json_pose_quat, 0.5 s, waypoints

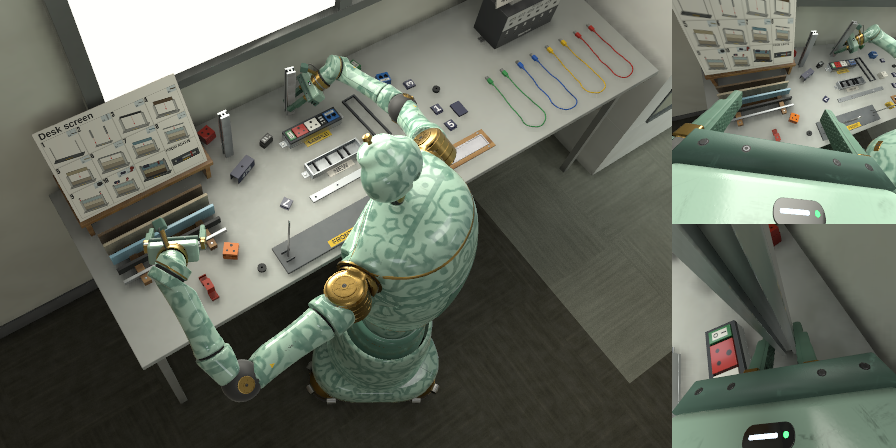R 622 -410 806, 51 61 -61, 77 -64 1, 26. L 519 309 1172, 45 -65 -61, -82 -57 0, 110. Base. Camera -70 819 2642, 16 -44 -88, -88 -48 8
{"right": {"position": [0.622, -0.410, 0.806], "rotation": [0.185, -0.812, -0.380, -0.402], "gripper": 0.026}, "left": {"position": [0.519, 0.309, 1.172], "rotation": [0.203, 0.797, -0.414, 0.389], "gripper": 0.110}, "base": [0.000, 0.000, 0.000]}

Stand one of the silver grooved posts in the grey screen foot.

{"right": {"position": [0.542, -0.301, 0.929], "rotation": [0.260, -0.728, -0.521, -0.362], "gripper": 0.000}, "left": {"position": [0.518, 0.309, 1.172]}}
